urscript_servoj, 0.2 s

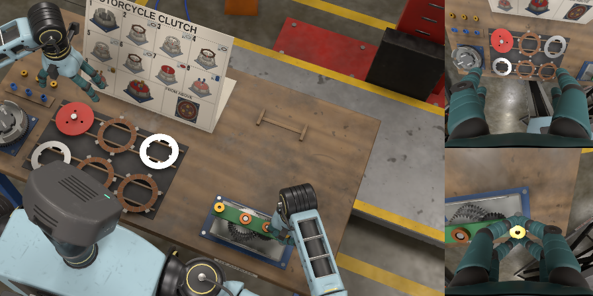R joints 86 105 -85 136 -88 90 -47, 302 -376 92, 0 0 -100, -22 -98 0, 0, tips 19 -6 130, 19 4 130, -19 6 130, -19 -5 130. L joints 127 47 -97 97 -62 106 -37, 432 199 308, 0 0 -100, 0 -100 0, 112, tips 19 66 131, 19 -66 131, -19 -66 131, -19 66 131. Torso joints 678. Base. Camera -175 -340 1466, 43 12 -90, 29 -96 1
servoj([1.5031, 1.8378, -1.4835, 2.3765, -1.5408, 1.5712, -0.8137]) # right
rq_move(255) # right
set_thumb([0.019, -0.006, 0.130]) # right
set_index([0.019, 0.004, 0.130]) # right
set_middle([-0.019, 0.006, 0.130]) # right
set_ring([-0.019, -0.005, 0.130]) # right
servoj([2.2185, 0.8139, -1.6913, 1.6997, -1.0790, 1.8546, -0.6392]) # left
rq_move(0) # left
set_thumb([0.019, 0.066, 0.131]) # left
set_index([0.019, -0.066, 0.131]) # left
set_middle([-0.019, -0.066, 0.131]) # left
set_ring([-0.019, 0.066, 0.131]) # left
set_torso([0.678])
set_base([0.000, 0.000, 0.0000])

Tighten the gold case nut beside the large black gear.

servoj([1.5390, 1.8312, -1.5195, 2.3730, -1.5487, 1.5766, -0.2003]) # right
set_thumb([0.019, 0.001, 0.127]) # right
set_index([0.019, -0.006, 0.125]) # right
set_middle([-0.019, -0.005, 0.125]) # right
set_ring([-0.019, 0.005, 0.124]) # right
servoj([2.2144, 0.8143, -1.6917, 1.7011, -1.0819, 1.8517, -0.6393]) # left
set_torso([0.680])
set_base([0.000, 0.000, 0.0001])
